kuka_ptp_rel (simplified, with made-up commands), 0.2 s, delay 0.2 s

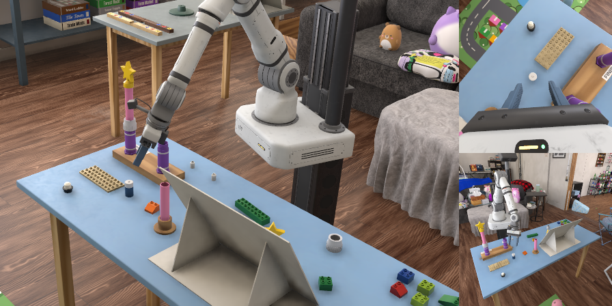R joints -20 30 114 -47 25 -91, 596 120 132, 38 -19 -91, -46 -89 -1, 55. Torso joints 479. Camera 1112 1711 1035, -40 -79 -47, -90 44 5

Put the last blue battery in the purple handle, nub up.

PTP_REL {A1 -0.02, A2 0.57, A3 -0.14, A4 -0.77, A5 -0.28, A6 0.85}
